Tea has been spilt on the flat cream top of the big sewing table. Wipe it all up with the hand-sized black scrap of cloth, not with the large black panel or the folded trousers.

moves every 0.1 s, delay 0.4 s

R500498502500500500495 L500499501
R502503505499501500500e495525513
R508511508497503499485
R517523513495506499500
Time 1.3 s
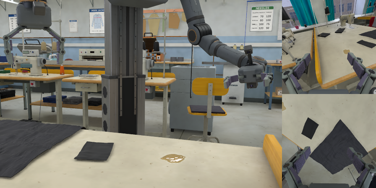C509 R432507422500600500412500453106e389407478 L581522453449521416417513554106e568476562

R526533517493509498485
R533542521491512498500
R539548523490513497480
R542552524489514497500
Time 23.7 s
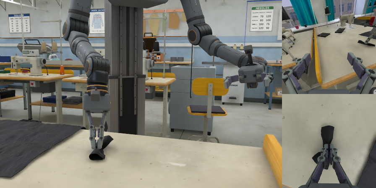C509 R468565436502595469400500492003e435477521 L581522453449521416417513554106e568476562

hold
hold
hold
R500494501500500500521
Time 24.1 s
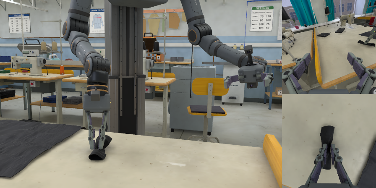C509 R468565436502595469400500492022e434477521 L581522453449521416417513554106e568476562

R500484501
R500470503500500500540
R499456506500500500540
R499449508500500500540
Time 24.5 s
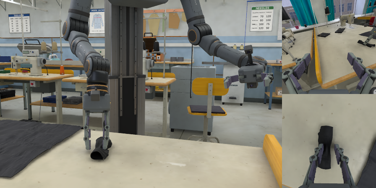C509 R468565436502595469400500492035e434477521 L581522453449521416417513554106e568476562

R499449511500500500540
R499456511
R499465510
R500476507
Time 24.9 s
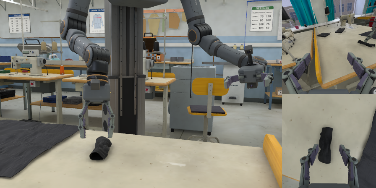C509 R468553437502595469400500492079e430476524 L581522453449521416417513554106e568476562

hold
R500494502
hold
hold
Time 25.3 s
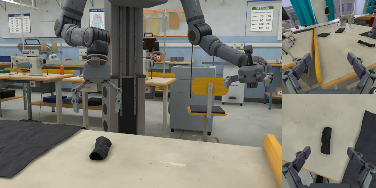C509 R467541440502595469400500492105e424474527 L581522453449521416417513554106e569476562

hold
hold
hold
hold
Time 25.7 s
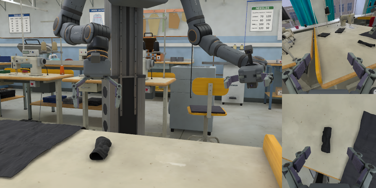C509 R467539441502595469400500492105e424473527 L581522453449521416417513554106e569476562

hold
hold
hold
hold
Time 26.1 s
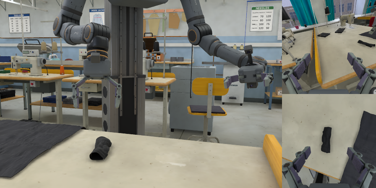C509 R467539441502595469400500492105e424473527 L581522453449521416417513554106e568476562

hold
hold
hold
hold
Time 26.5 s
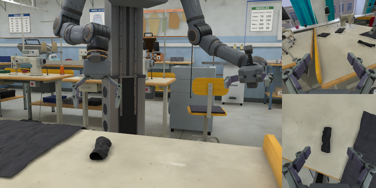C509 R467539441502595469400500492105e424473527 L581522453449521416417513554106e568476562

hold
hold
hold
hold
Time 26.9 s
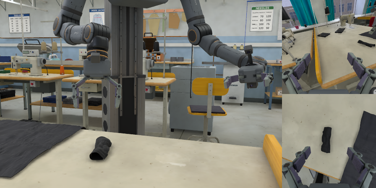C509 R467539441502595469400500492105e424473527 L581522453449521416417513554106e568476562

done
